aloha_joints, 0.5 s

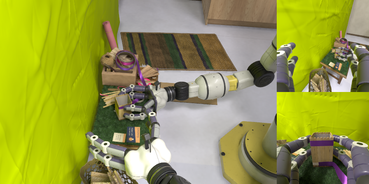R joints 18 -6 -31 74 -71 8 162, 847 171 73, 78 63 0, 63 -78 0, 67, tips 30 -50 234, 29 44 234, -29 44 234, -29 -48 235. L joints 2 39 31 111 -82 66 -136, 703 572 388, 74 -63 -22, -65 -76 -1, 202, tips 29 117 235, 29 -117 234, -29 -117 234, -29 117 234. Torso joints 287. Camera 454 1201 1244, 21 -68 -70, -94 -33 3
[0.034, 0.686, 0.540, 1.944, -1.436, 1.152, -2.373, 1.00, 0.029, 0.117, 0.235, 0.029, -0.117, 0.234, -0.029, -0.117, 0.234, -0.029, 0.117, 0.234, 0.313, -0.105, -0.539, 1.284, -1.232, 0.142, 2.825, 0.33, 0.030, -0.050, 0.234, 0.029, 0.044, 0.234, -0.029, 0.044, 0.234, -0.029, -0.048, 0.235, 0.287]

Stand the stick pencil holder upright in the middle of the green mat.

[0.035, 0.686, 0.539, 1.944, -1.436, 1.152, -2.373, 1.00, 0.029, 0.117, 0.235, 0.029, -0.117, 0.234, -0.029, -0.117, 0.234, -0.029, 0.117, 0.234, 0.313, -0.102, -0.540, 1.287, -1.232, 0.141, 2.825, 0.54, 0.030, -0.067, 0.234, 0.029, 0.067, 0.235, -0.029, 0.068, 0.234, -0.029, -0.069, 0.235, 0.287]
